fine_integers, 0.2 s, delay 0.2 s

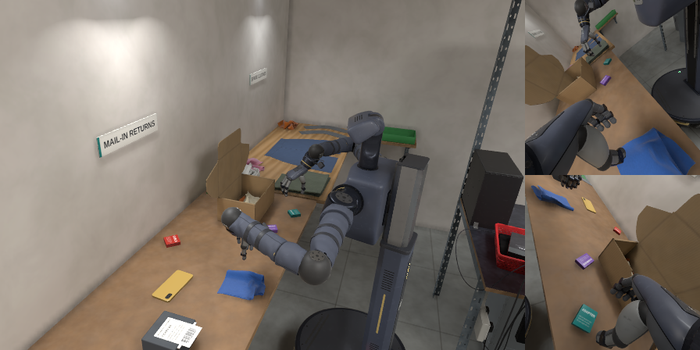R 410 -117 920, 0 0 -100, 66 75 0, 70, tips 15 4 125, 21 89 126, 4 89 126, -13 90 121, -27 90 108. L 332 409 920, 0 0 -100, -26 97 0, 45, tips 15 -17 124, 21 -77 125, 4 -77 125, -12 -77 122, -27 -80 109. Base. Camera -299 1369 1742, 47 -78 -41, -85 -52 3
40998,-11683,91973,-11001,-29414,72,6983,1473,427,12475,2095,8926,12583,386,8894,12558,-1280,9001,12114,-2745,9042,10831,33200,40909,92002,4122,-31101,26,4535,1497,-1669,12433,2134,-7700,12546,416,-7707,12540,-1226,-7691,12202,-2750,-7951,10883,0,0,0

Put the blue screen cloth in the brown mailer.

40498,-11391,90263,-10952,-29432,42,6979,1507,423,12499,2091,8946,12582,390,8913,12560,-1276,9007,12109,-2738,9060,10825,32368,41542,90245,3442,-31182,25,4527,1507,-1647,12433,2131,-7710,12545,419,-7713,12536,-1223,-7707,12204,-2746,-7969,10882,8,0,-4
